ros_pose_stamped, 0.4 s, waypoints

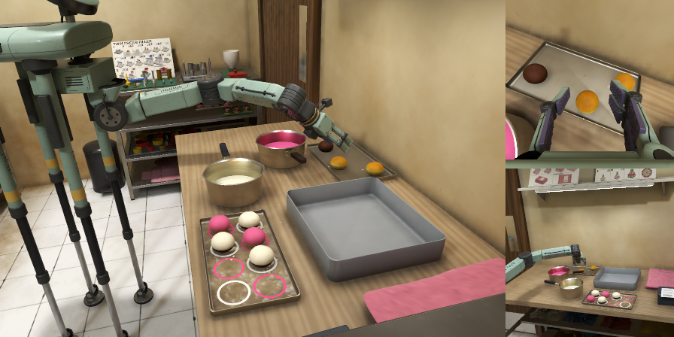R 994 -116 96, 62 35 -70, 57 -81 10, 67. Base. Camera 779 -1249 556, -5 90 -43, 100 3 -5
pose: {position: {x: 0.9940, y: -0.1159, z: 0.0964}, orientation: {x: -0.874, y: -0.295, z: -0.379, w: 0.074}}
gripper: {position: 0.0668}
base: {forward: 0.0000, left: 0.0000, turn_left: 0.000}

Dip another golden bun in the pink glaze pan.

pose: {position: {x: 0.9946, y: -0.1149, z: 0.0924}, orientation: {x: -0.873, y: -0.296, z: -0.381, w: 0.073}}
base: {forward: -0.0001, left: 0.0000, turn_left: 0.000}
